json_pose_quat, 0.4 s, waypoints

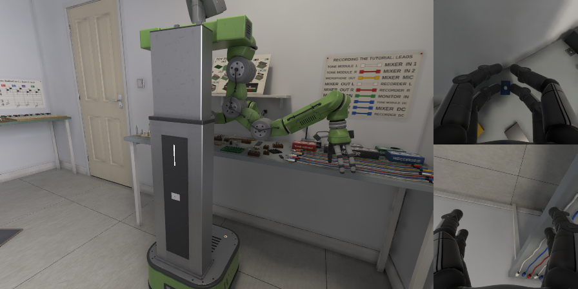R 64 -649 841, -1 -20 -98, 98 21 -5, 126, tips 18 -74 147, 18 74 147, -18 74 147, -18 -74 147. L 619 -241 856, 62 -39 -68, -54 -84 0, 10, tips 18 13 146, 18 -13 146, -18 -14 147, -18 14 147. Base. Camera -852 -524 1107, 88 41 -24, 43 -90 2
{"right": {"position": [0.064, -0.649, 0.841], "rotation": [0.061, 0.623, 0.775, -0.082], "gripper": 0.126, "thumb": [0.018, -0.074, 0.147], "index": [0.018, 0.074, 0.147], "middle": [-0.018, 0.074, 0.147], "ring": [-0.018, -0.074, 0.147]}, "left": {"position": [0.619, -0.241, 0.856], "rotation": [0.112, 0.880, -0.257, 0.384], "gripper": 0.010, "thumb": [0.018, 0.013, 0.146], "index": [0.018, -0.013, 0.146], "middle": [-0.018, -0.014, 0.147], "ring": [-0.018, 0.014, 0.147]}, "base": [0.000, 0.000, 0.000]}

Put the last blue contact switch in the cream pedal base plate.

{"right": {"position": [0.063, -0.649, 0.841], "rotation": [0.062, 0.623, 0.775, -0.082]}, "left": {"position": [0.615, -0.238, 0.924], "rotation": [0.147, 0.817, -0.239, 0.503], "thumb": [0.018, 0.013, 0.147], "middle": [-0.018, -0.008, 0.144], "ring": [-0.018, 0.008, 0.145]}}
